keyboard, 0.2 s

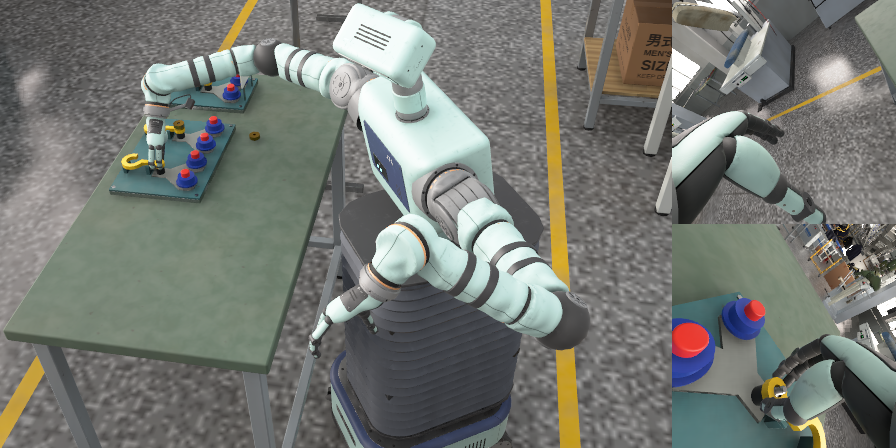R -478 1168 1572, -11 99 1, -7 0 -100, 22, tips 13 21 104, 18 55 105, 3 56 106. L -7 934 784, 0 100 0, 93 0 37, 81, tips 13 10 103, 18 -89 104, 3 -89 105. Base. Camera 2022, -1 66 75, 100 2 0

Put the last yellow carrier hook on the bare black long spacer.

R> d1 f1 z2 thumb -1 -12 2 index 1 7 1 middle 0 7 2
